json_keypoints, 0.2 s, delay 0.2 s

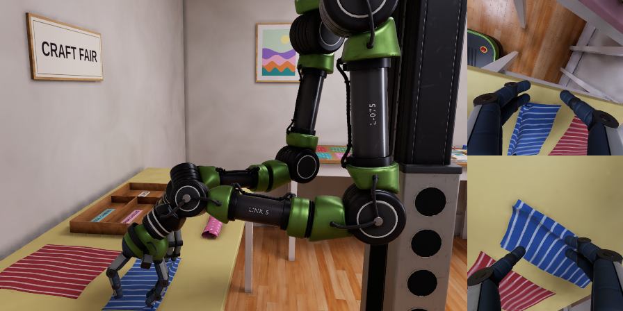R 502 -78 868, 15 -1 -99, -60 79 -10, 62, tips 0 -40 146, 12 38 147, -12 39 147. L 493 209 900, 23 0 -97, 95 22 22, 46, tips 0 32 145, 12 -31 147, -12 -31 147. Base. Camera 247 924 1326, 6 -98 -18, -100 -6 1
{"right": {"points": [483.9, -76.9, 986.5, 526.3, -110.2, 871.8, 477.2, -45.6, 863.9], "thumb": [0.0, -40.0, 145.6], "index": [11.5, 38.4, 147.0], "middle": [-11.5, 38.8, 146.6]}, "left": {"points": [465.3, 208.4, 1016.9, 524.1, 215.8, 907.5, 461.5, 201.3, 892.8], "thumb": [0.0, 32.1, 145.4], "index": [11.5, -30.8, 146.7], "middle": [-11.5, -30.9, 146.8]}, "base": [0.0, 0.0, 0.000]}

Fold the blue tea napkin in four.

{"right": {"points": [510.8, -48.4, 976.9, 531.9, -89.3, 858.8, 505.8, -12.0, 855.6], "thumb": [0.0, -39.6, 145.7], "index": [11.5, 38.8, 147.0], "middle": [-11.5, 39.0, 146.6]}, "left": {"points": [470.9, 220.4, 1019.7, 527.6, 228.0, 909.1, 464.7, 212.2, 895.6], "index": [11.5, -30.9, 146.8], "middle": [-11.5, -31.4, 146.2]}, "base": [0.0, -0.1, 0.000]}
